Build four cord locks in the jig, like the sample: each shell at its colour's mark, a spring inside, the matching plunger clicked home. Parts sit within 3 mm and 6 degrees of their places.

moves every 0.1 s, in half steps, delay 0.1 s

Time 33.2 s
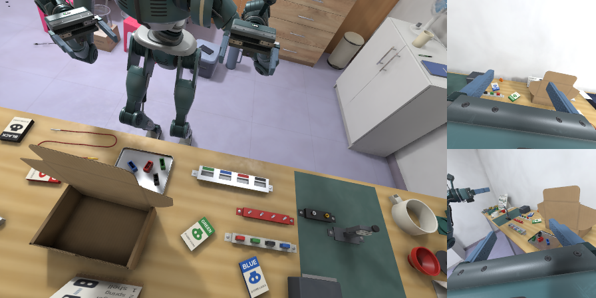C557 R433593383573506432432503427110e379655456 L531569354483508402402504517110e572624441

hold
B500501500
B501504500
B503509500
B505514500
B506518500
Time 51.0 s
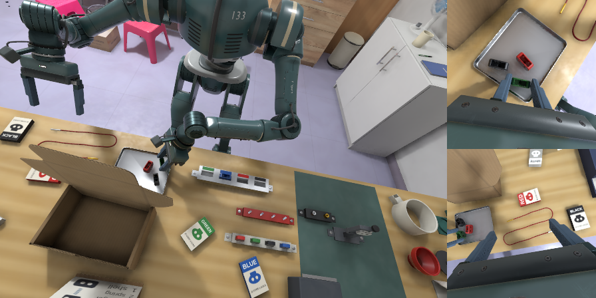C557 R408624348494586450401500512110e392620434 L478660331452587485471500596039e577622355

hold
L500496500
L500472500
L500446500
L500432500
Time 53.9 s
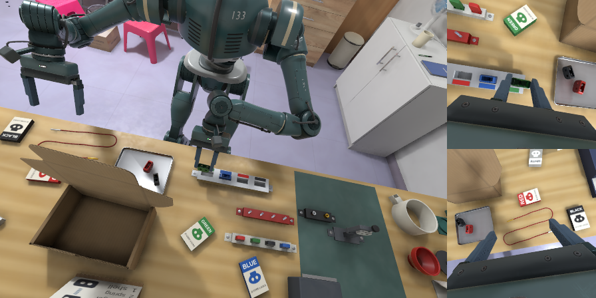C557 R408624348494586450401500512110e392620434 L514648324492587451401500516039e592617356

L520532497500496500500
L510522499
hold
hold
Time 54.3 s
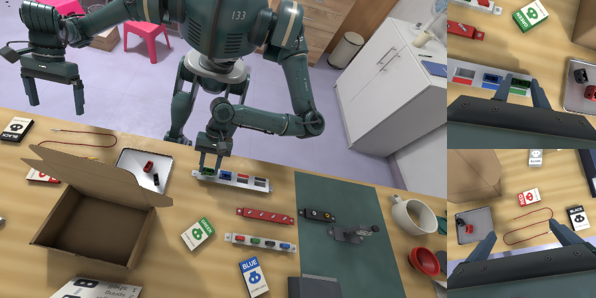C557 R408624348494586450401500512110e392620434 L518653323494587450401500513039e595617357

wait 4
L500506504
L500514506
L500520506
L500520502
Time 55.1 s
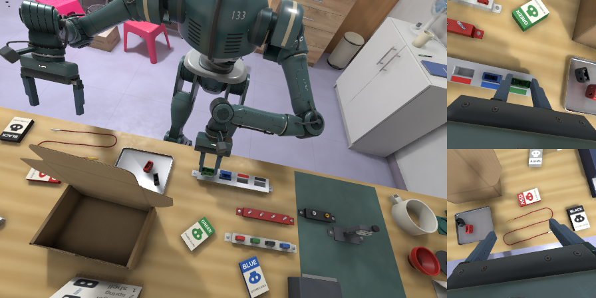C557 R408624348494586450401500512110e392620434 L518655324494587451401500513039e595618358

L500520500
L500518500
L500510500
hold
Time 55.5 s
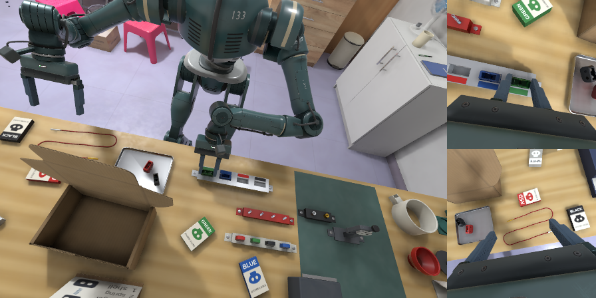C557 R408624348494586450401500512110e392620434 L518659324494587450401500513039e596619358

hold
L500500500
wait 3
L500500500500500500511
hold
hold
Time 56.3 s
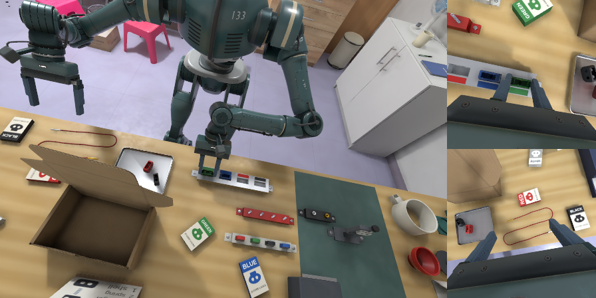C557 R408624348494586450401500512110e392620434 L518659324494587450401500513045e596619358

hold
L500494500
L500478500
L492464499
